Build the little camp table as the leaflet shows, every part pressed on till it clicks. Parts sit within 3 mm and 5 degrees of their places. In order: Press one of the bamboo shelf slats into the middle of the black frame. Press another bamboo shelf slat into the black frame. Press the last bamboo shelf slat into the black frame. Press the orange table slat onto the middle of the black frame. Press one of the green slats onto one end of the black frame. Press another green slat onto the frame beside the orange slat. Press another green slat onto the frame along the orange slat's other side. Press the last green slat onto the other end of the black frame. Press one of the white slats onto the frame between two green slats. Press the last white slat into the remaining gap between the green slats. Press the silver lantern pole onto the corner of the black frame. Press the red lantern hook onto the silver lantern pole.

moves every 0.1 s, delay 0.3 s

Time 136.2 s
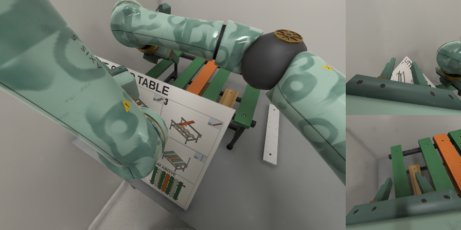C551 R493568371536571561587498450062e539532306 L449542316439499579579500561043e452476270

R551490483
R552492483499500500500
R553495483
R553497483498500500500
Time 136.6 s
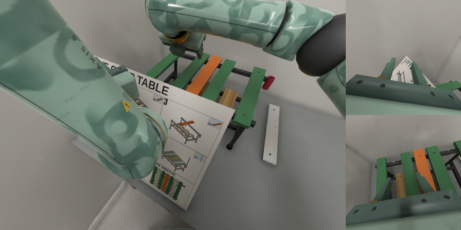C551 R516560363533573560588500453062e569526306 L449542316439499579579500561043e452476270

R554500483
R553502483500500500500
R552505481
R552507480500501499500
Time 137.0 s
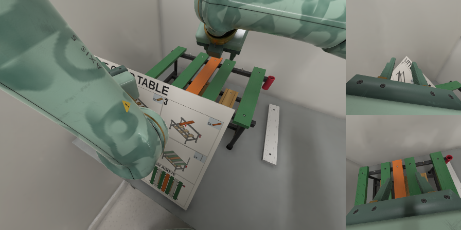C551 R536558356532573560588500453062e587525300 L449542316439499579579500561043e452476270

R550511478501502499500
R548515475
R544519472501501499500
R538523470
